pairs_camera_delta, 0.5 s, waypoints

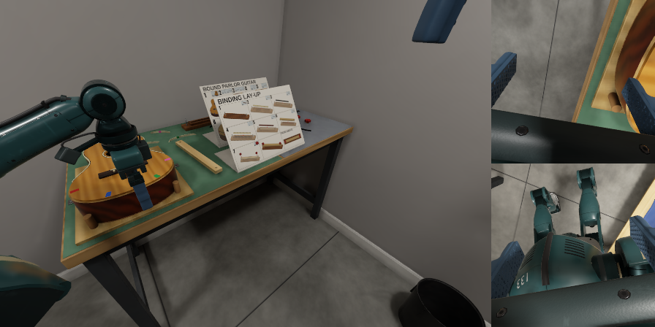R 164 -71 89, 0 83 56, 95 17 -26, 110. L -251 61 449, 0 84 55, -60 -44 67, 110. Base. Camera 457, 0 -83 -56

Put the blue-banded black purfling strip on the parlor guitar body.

R: position x=+0 y=+0 z=+0 | L: position x=+0 y=+0 z=+0 | base forward=-50 left=+93 turn_left=-7.4
